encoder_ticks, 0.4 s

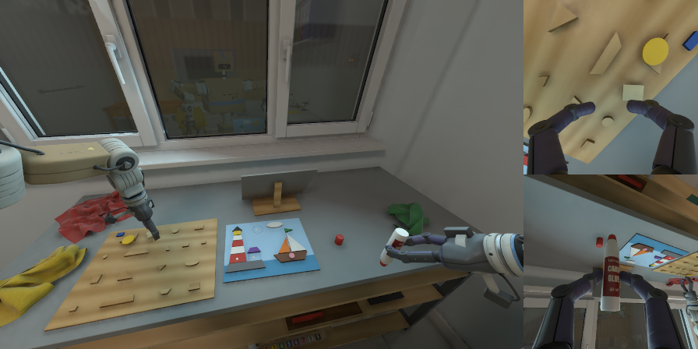R joints 110 65 -98 128 -49 -7 21, 443 -218 192, 51 48 -71, -68 73 0, 19, tips 0 -18 146, 0 18 146. L joints 110 53 -126 73 -71 17 -8, 424 494 48, 0 -1 -100, 47 88 -1, 41, tips 0 30 130, 0 -28 130. Torso joints 412. Base. Head 14 31. Camera 117 22 544, 83 21 -52, 25 -97 0
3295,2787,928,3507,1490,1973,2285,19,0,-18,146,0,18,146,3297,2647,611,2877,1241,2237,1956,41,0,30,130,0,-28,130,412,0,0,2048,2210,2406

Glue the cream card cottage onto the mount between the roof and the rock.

3295,2788,928,3506,1491,1975,2284,4,0,4,137,0,-13,130,3297,2646,612,2878,1241,2236,1958,41,0,29,130,0,-29,130,412,-26,68,1990,2209,2406
